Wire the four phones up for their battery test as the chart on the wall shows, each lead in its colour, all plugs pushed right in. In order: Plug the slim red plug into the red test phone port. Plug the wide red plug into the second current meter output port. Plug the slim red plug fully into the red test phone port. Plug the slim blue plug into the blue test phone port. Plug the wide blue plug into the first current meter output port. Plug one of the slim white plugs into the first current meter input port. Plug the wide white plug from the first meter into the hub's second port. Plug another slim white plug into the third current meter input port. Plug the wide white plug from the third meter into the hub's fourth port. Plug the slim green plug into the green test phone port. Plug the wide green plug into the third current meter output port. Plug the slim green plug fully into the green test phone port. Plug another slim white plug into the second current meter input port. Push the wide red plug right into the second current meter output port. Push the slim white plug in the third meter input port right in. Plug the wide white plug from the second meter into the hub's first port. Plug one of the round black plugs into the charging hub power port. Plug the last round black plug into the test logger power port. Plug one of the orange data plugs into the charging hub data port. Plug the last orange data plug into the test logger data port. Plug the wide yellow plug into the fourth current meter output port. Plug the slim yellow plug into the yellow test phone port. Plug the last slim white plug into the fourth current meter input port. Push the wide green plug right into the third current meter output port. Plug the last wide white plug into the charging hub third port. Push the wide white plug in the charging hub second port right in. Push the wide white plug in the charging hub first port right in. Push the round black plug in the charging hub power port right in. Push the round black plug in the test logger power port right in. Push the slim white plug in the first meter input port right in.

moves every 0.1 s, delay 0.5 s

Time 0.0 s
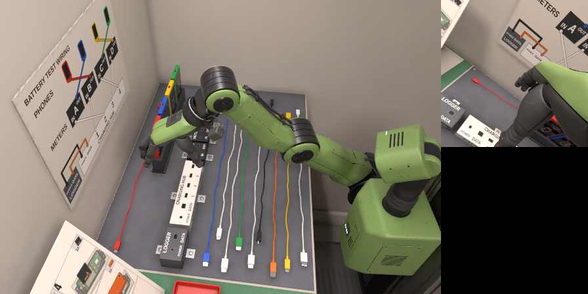C547 R471656387500600500400500505096t515488623i521606624m504606625r487607622e544659407

hold
Rm500498500
Ri498500500m500481499r500489501
Ri496500500m500456485r500458494
Ri495500500m502444462r502436467
Rm502458456r503448447
Ri498500500m502481468r502476456
Rr501496478
Rm500499493r500499493
Rt500501500i499499500m500500495r500500495
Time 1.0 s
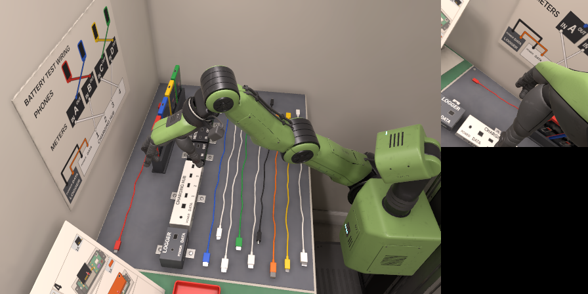C547 R471656387500600500400500505086t515488623i518605624m504574618r487579621e544659407

R506495499501500500500t500509501i499491501
R516487497t500513501i500489501
R511483499501499503500t500514499i500485496
R492488505499498508500t500512494i500487491
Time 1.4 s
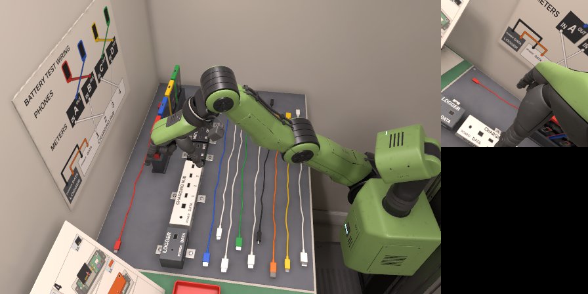C547 R471656387500600500400500505071t515488623i516605624m506544579r490540571e544659407

R483498509498498506500t500513486i501486483
R487509509500499500500t500511484i501489486
R496510505501500497500t501511488i501490492
R500504502t501512494i501490498
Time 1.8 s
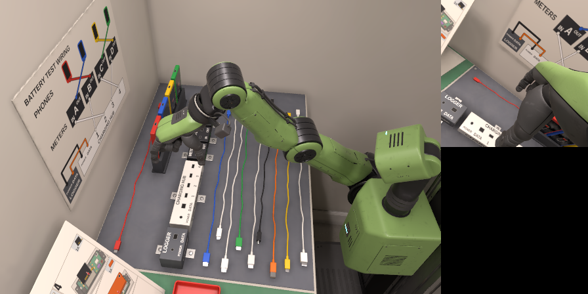C547 R475652386499600501400499505056t515498624i515595625m506544574r490540566e545657406

Rt501510498i501489500
R500500500t501510499i500495500
Rt501505500i500498500
Rt500500499i501495498m500500499r500500499
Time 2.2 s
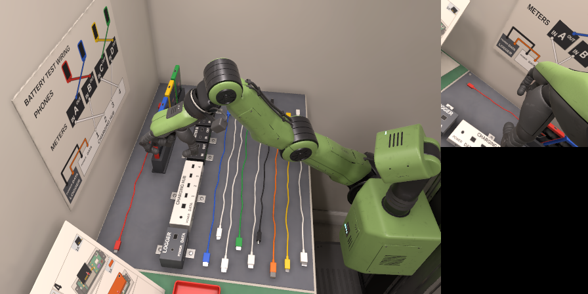C547 R470653390495600500400495502031t516514610i516577608m506544574r490540566e543659408

Rt500496500i501497500m501500500r500501500
R500499500t500501500i500498500m500500501
R500496500m500500501e502493500
R500490500e502488500
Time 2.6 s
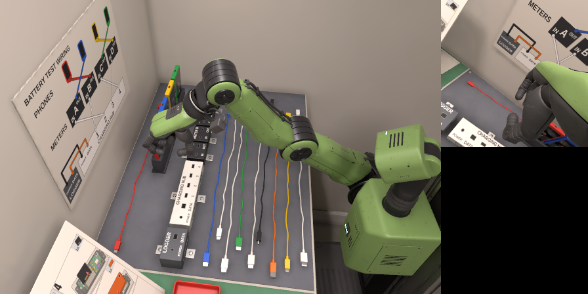C547 R470653390496600500400496503014t517526606i517567608m506544574r490540566e543659408

R500484500t500506497i501493497m500500498r500500498e500483500
R500480500t500501500i500501500m500501500r500499500e502479500
R500476500i500501501m500500501e504475500
R500473500m500500501e505473500
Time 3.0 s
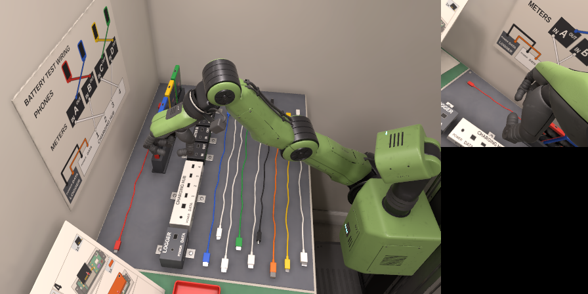C547 R470653390496600500400496503013t517526606i518564608m506543574r490541566e544658408

R500474499e503474500
R499475499e502476500
R499476499e501477500
R499477500e500477500
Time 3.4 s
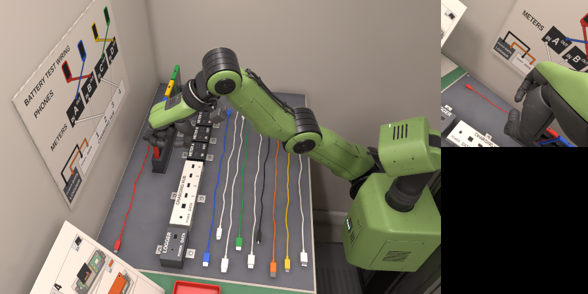C547 R470646390496600501400496503007t517531605i518562607m506544574r490540566e544652408

R499476500e501477500
R499476500e501476500
R499476500e501477500
R499477500e500478500
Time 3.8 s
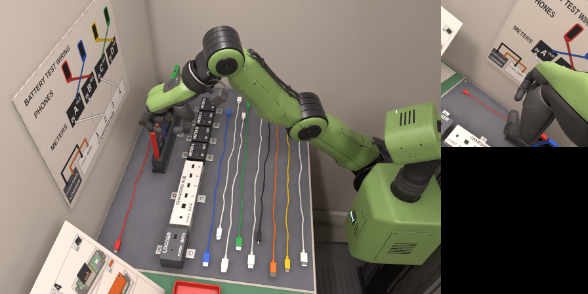C547 R470635390495600501400495503009t517529606i518564608m506543574r490540566e545641408

R499476500e501477500
R500475499e502476500
R500475499e501476500
R499477499e500478500
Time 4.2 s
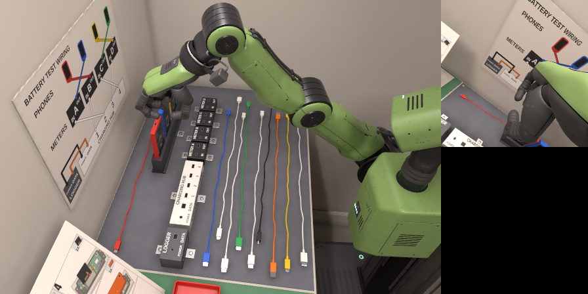C547 R470625390495600501400495503009t517529606i518564608m506543574r490540566e545631408

R499477500e500477500
R499476500e501477500
R500477500e500478500
R500482500e496482500
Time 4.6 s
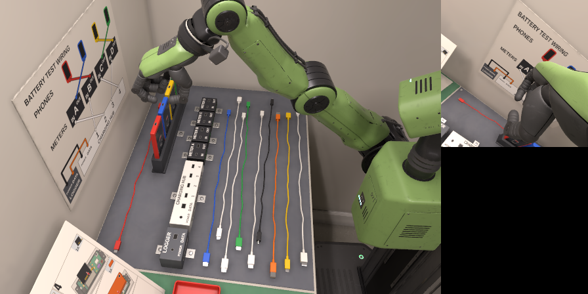C547 R470615390495600501400495503009t517529606i518564608m506543574r490540566e545621408

R499488500e496488500
R499495500500500499500e498494500
hold
hold
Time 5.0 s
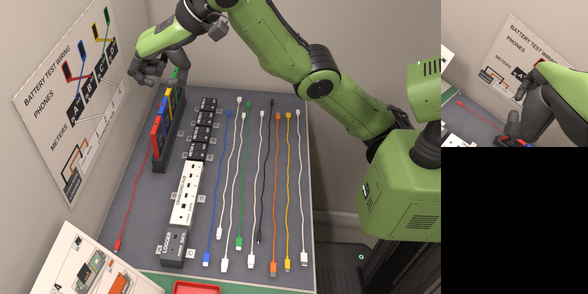C547 R470605390495600501400495503009t517529606i518564608m506543574r490540566e545611408

hold
R500498500
R500494500e500494500
R501488500e499490500
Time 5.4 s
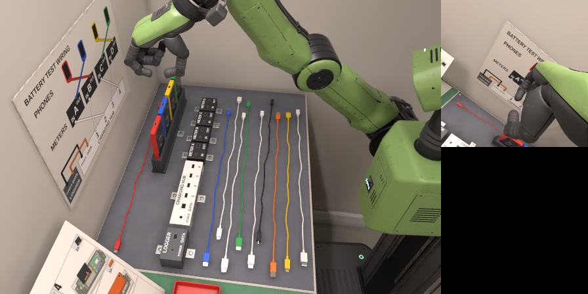C547 R470601390496600501400496503009t517529606i518564608m506543574r490540566e544605408

R500483500e499484500
R500479500e501479500
R500474499e503474500
R500470499e506471500
R500473499e503474500
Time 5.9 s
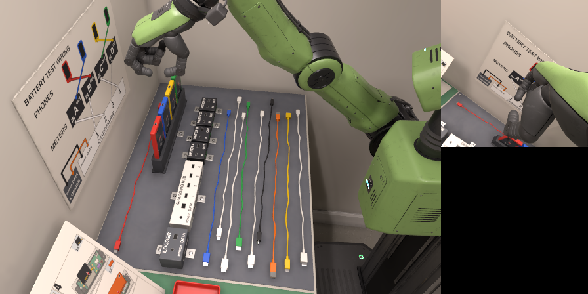C547 R470600390496600501400496503009t517529606i518564608m506543574r490540566e544604408

R499475500e501477500
R498477500e500478500
R498475500e501477500
R499475500e501477500
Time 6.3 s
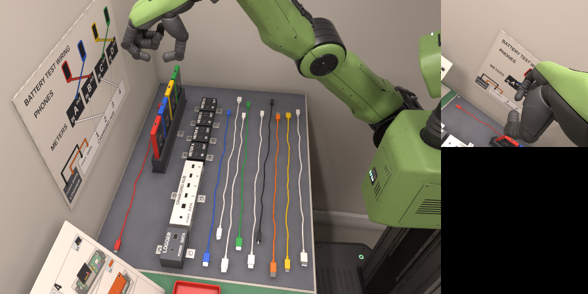C547 R470591390496600501400496503009t517529606i518564608m506543574r490540566e544596408

R500476499e501477500
R499477499e500478500
R499476499e501477500
R499476500e500478500
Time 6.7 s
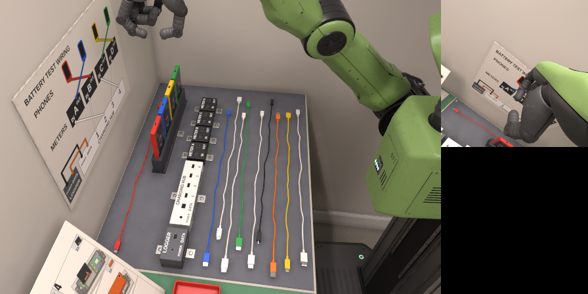C547 R470580390495600501400495503009t517529606i518564608m506543574r490540566e545585408

R499475500e500478500
R499476500e500478500
R499476500e501477500
R499476499e501477500
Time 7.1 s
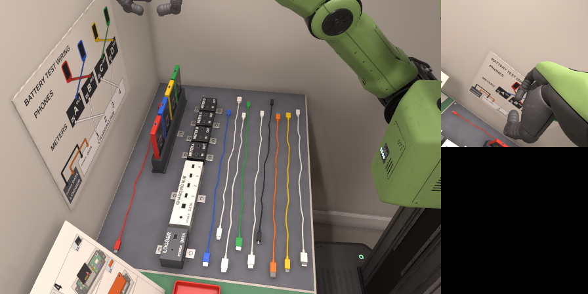C547 R470570390495600501400495503009t517529606i518564608m506543574r490540566e545575408

R499476499e500478500
R499479499e498480500
R499484500e495485500
R499490500e496491500
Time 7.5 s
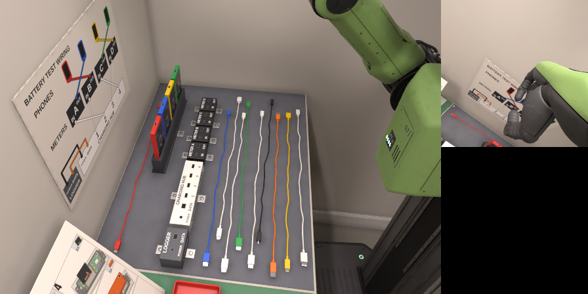C547 R470560390495600501400495503009t517529606i518564608m506543574r490540566e545565408

R500496500
hold
hold
hold
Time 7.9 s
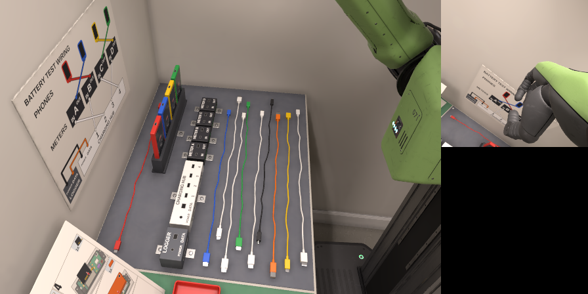C547 R470551390495600501400495503009t517529606i518564608m506543574r490540566e545555408

hold
hold
B501500508
B502500522
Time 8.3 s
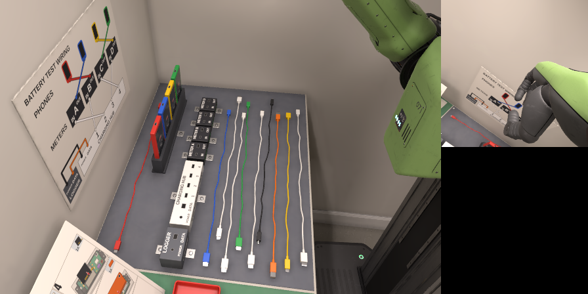C547 R470548390496600501400496503009t517529606i518564608m506543574r490540566e544553408

B503500539
R499500497 B504500553
B506500564
B506500569
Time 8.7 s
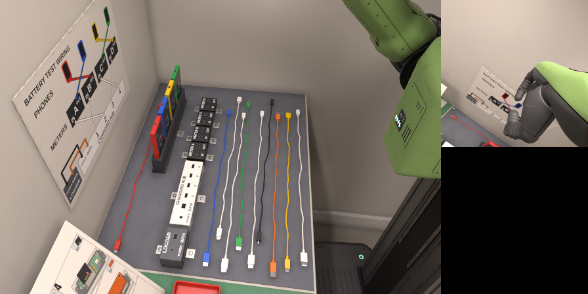C547 R470548390496600501400496503009t517529606i518564608m506543574r490540566e544553408

R500500499 B506500570
B506500565
B505500557
B504500545
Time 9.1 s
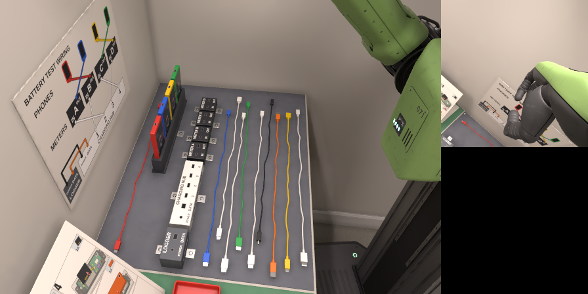C547 R469548371496600500401496490009t517529606i518564608m506543574r490540566e541553400

B503500529
R500499502 B501500512
R499499503
hold
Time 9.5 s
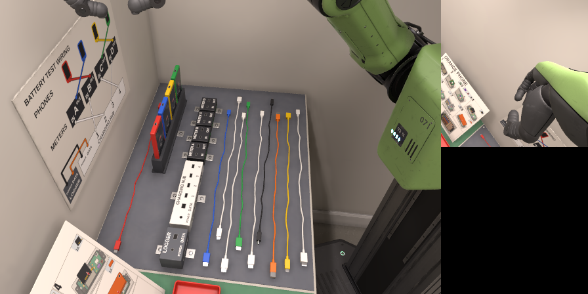C547 R472548340496600500404496471009t517529606i518564608m506543574r490540566e537552383

hold
hold
hold
hold
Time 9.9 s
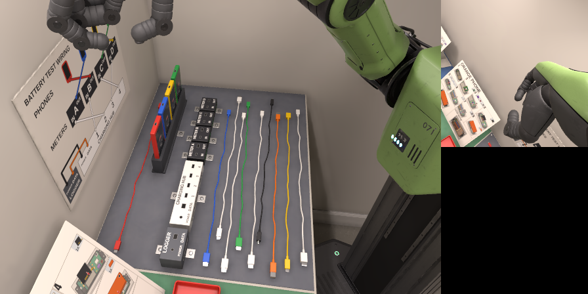C547 R475548329496600499407496464009t517529606i518564608m506543574r490540566e536552375

hold
R493509500499501498500
R484521500498502496500
R474536501496503494500
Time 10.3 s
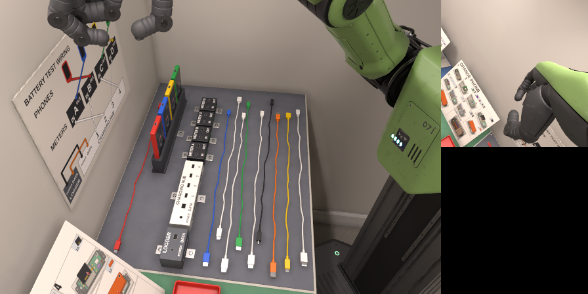C547 R475548330496600499407496464009t517529606i518564608m506543574r490540566e536552376

R468546502494504493500
R467553505494505493500
R471554507494505494500
R475554507494506495500
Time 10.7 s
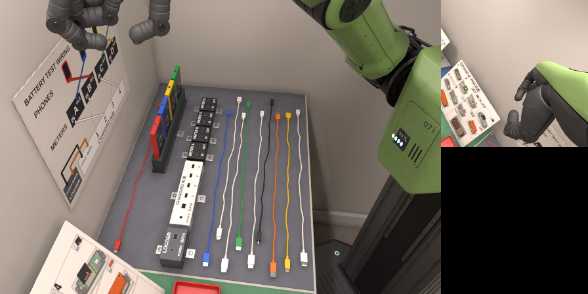C547 R473550330498600498406497465009t517529606i518564608m506543574r490540566e535553376

R476554508495506496500
R477555509495507496500
R478556511495507497500
R480557512495507498500
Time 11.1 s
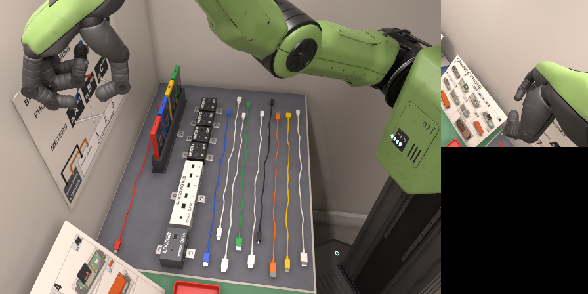C547 R460570331507599490404504471009t517529606i518564608m506543574r490540566e521572374

R482557513496508498500
R484557514496508499500
R485557514496508500500
R487557516496508500500
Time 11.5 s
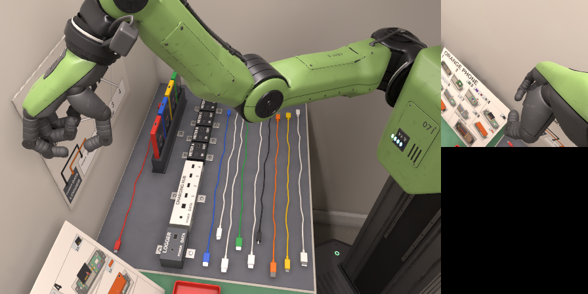C547 R451594335511598481402507480009t517529606i518564608m506543574r490540566e512596375

R489557517496508500500
R490557518497508501500
R491557519497508501500
R493557519497508502500
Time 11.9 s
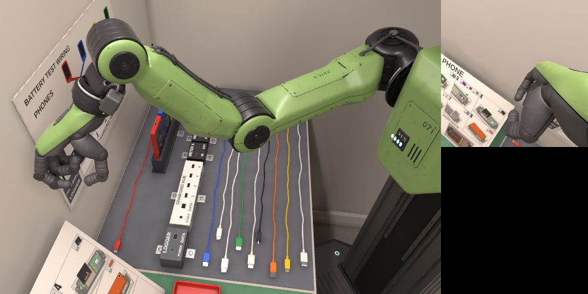C547 R443618340510596473401508491009t517529606i518564608m506543574r490540566e509618379

R494558520497508503500
R496557521497508504500
R497556522497508504500
R499557522497508504500
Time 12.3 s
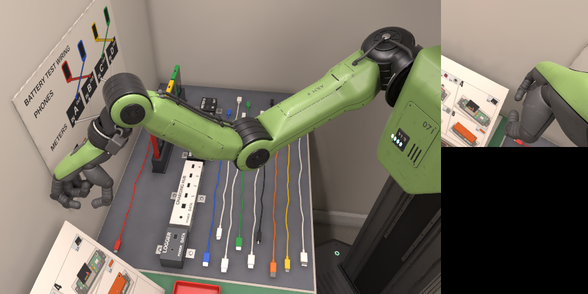C547 R438643347506594467400507502009t517529606i518564608m506543574r490540566e512639385

R500557522497507504500
R501557522498506503500
R501555520498505502500
R501544514499504501500
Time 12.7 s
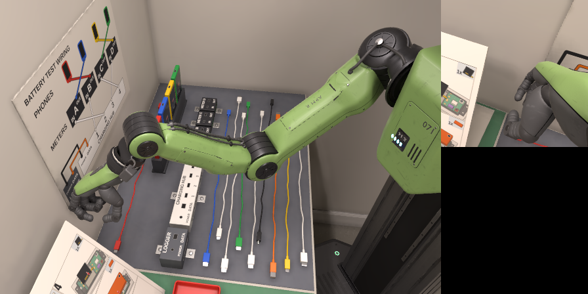C547 R436668355498593463401503514009t517529606i518564608m506543574r490540566e520657393

R501529508500502499500
R500514503
R500504501
hold
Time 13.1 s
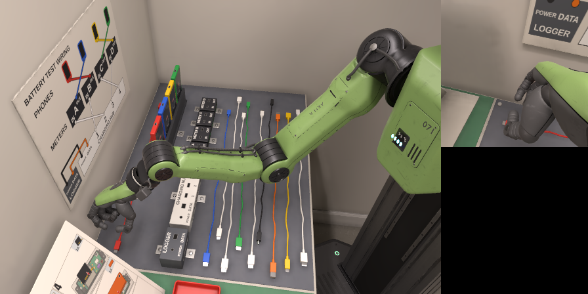C547 R435692364489591460403499524009t517529606i518564608m506543574r490540566e529671402

hold
hold
R499501499
R498503497499500500500
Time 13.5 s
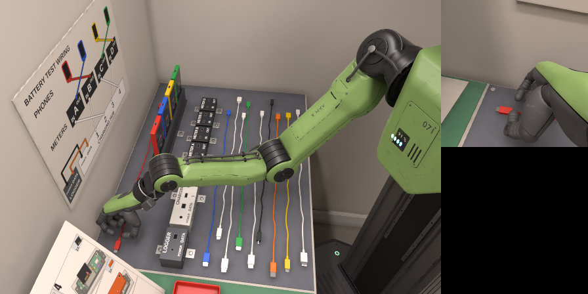C547 R436703367489591460404500526009t517529606i518564608m506543574r490540566e533675405

R498504495
R498503495
R498503496
R499504497
R500506499500500500500
R500506499
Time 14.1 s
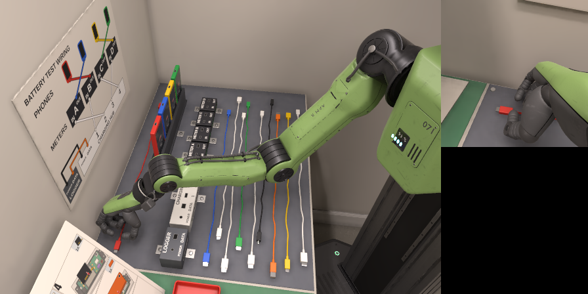C547 R435703367489591460404500526009t517529606i518564608m506543574r490540566e533675405

R500506500
R500505500
R500506500
R500506500
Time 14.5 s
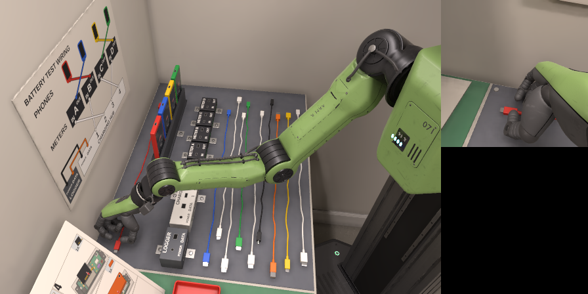C547 R434705365489590459403500526009t517529606i518564608m506543574r490540566e533674404

R500506500
R501505500
R501504500
hold
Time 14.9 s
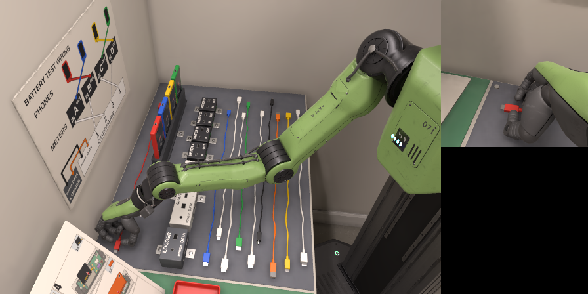C547 R434707365489590459403500526009t517529606i518564608m506543574r490540566e533674404

hold
Rt500504501i500495500
hold
hold
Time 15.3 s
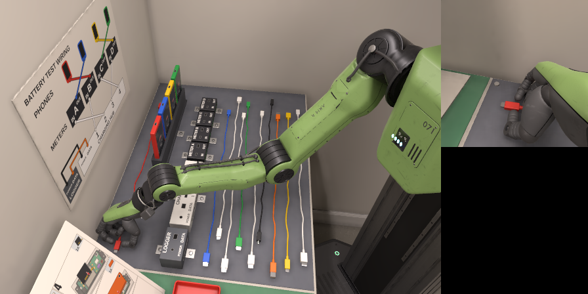C547 R434709365489590458403500526009t517529606i518564608m506543574r490540566e533675404

Rt500504500i501495500
Ri501495500
Ri501495500
Rt500502498i501497498
Rt501509495i502491494m500500497r500501498
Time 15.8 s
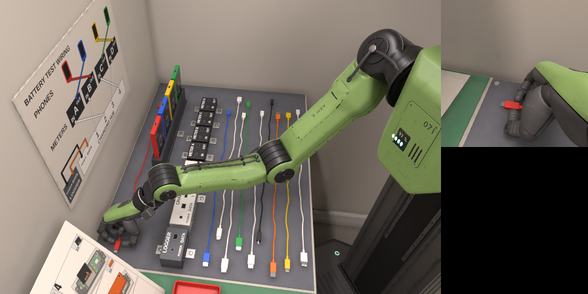C547 R435709365489590459403500526006t518531607i518561608m506543574r490540566e533675404

Rt501516491i502486490r500500497
Rt501517491i502485490m500500497
Rt501518491i502483490m500500497r500500497
Rm500500497r500500497
Rt501518490i502483489m500500497
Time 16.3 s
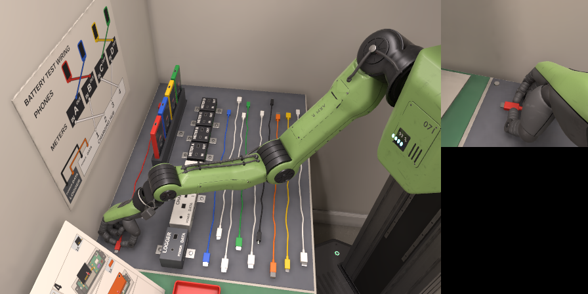C547 R435709365489590458403500526003t518533607i519557608m506543574r490540566e533675404

Rm500500497r500500497
hold
R500503500499501500500m500500497r500501497
R500501500496503503500
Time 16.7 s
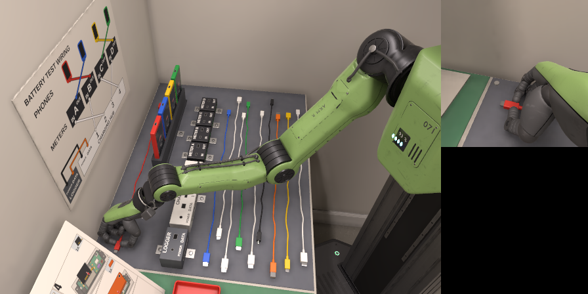C547 R435710365489590458403500526001t519534606i520557608m506543571r490540563e533675404

R501496500494504507500
R501487500493501514500m500501498r500501498
R502478499494499519500t502516491i503484490
R504477497496497517500t501513493i502486492m500501498
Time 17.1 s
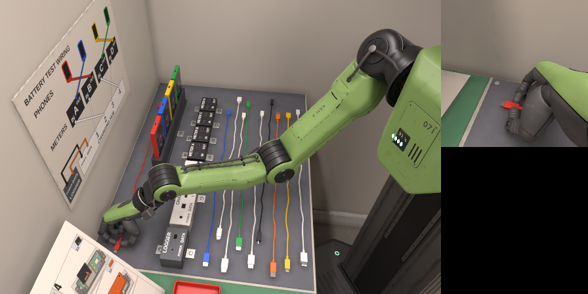C547 R434709365489590458403500526001t518534606i519557608m506544567r490540559e533675404

R504481496498497512500t501512493i502488492r500502499
R502490497499498506500t501508496i502491495m500501499
hold
R500500499500500500500
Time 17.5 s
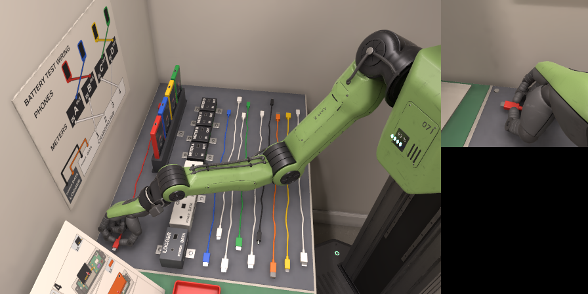C547 R434706365475584451405488529001t518534606i519557608m506544564r490542557e538679406

hold
hold
R500500500
R500499500
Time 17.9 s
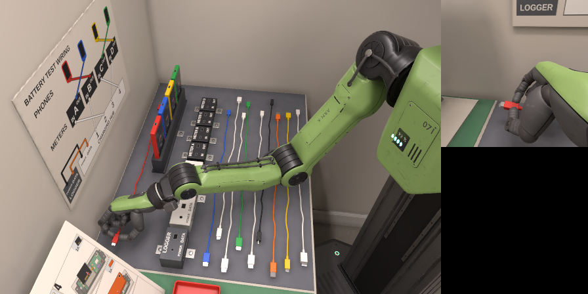C547 R435699364464578448407475527002t518534606i520557608m506545562r490544555e543682408

R500494500e500494500
R500488500e500488500
R500483500e500482500
R500479500e500480500
R500475500e499479500
R500475500e499479500
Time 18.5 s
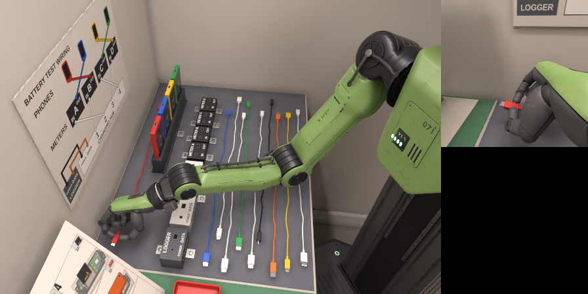C547 R435699363464578448407475527002t518534606i519557608m506545562r490544555e543682407

R500478500e500479500
R500479500e500479500
R500479500e500479500
R500479500e500479500
